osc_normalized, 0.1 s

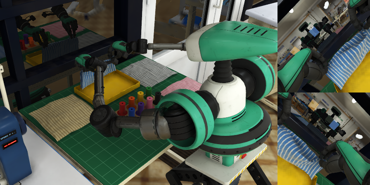R 782 -89 938, 48 5 -88, 86 19 48, 0, tips 16 42 123, 25 56 125, 7 58 125, -10 43 56, -22 42 51. L 772 106 938, 48 -1 -88, -86 23 -47, 0, tips 17 -45 122, 24 -57 124, 5 -56 124, -10 -43 56, -22 -42 51. Base. Camera -404 873 1764, 58 -58 -57, -68 -73 4

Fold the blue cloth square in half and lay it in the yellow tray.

[0.010, 0.002, -0.034, 0.000, 0.000, 0.000, 1.00, 0.000, 0.000, 0.000, 0.000, 0.000, 0.000, 0.000, 0.000, 0.000, 0.000, 0.000, 0.000, 0.000, 0.000, 0.000, 0.008, 0.003, -0.039, 0.000, 0.000, 0.000, 1.00, 0.000, 0.000, 0.000, 0.000, 0.000, 0.000, 0.000, 0.000, 0.000, 0.000, 0.000, 0.000, 0.000, 0.000, 0.000, 0.000, 0.000, 0.000]
